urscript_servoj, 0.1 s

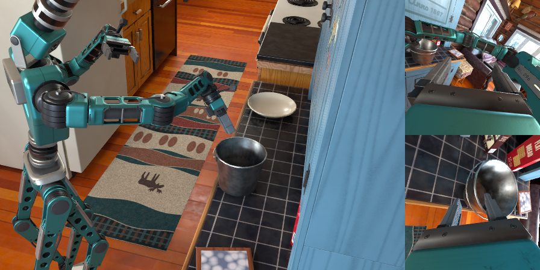R joints 81 17 -87 53 -137 98 52, 637 -266 170, 23 -62 -75, -36 -77 53, 54. L joints 35 34 -14 120 -61 70 -21, 356 59 387, -12 -99 -7, -95 10 29, 94. Torso joints 228. Camera -127 -1324 1035, 43 70 -57, 87 -50 4
servoj([1.4177, 0.2952, -1.5149, 0.9334, -2.3923, 1.7019, 0.9150]) # right
rq_move(109) # right
servoj([0.6071, 0.5921, -0.2491, 2.0915, -1.0647, 1.2283, -0.3593]) # left
rq_move(0) # left
set_torso([0.228])

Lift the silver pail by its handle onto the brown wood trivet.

servoj([1.3939, 0.2988, -1.5241, 0.8881, -2.4017, 1.6473, 0.9006]) # right
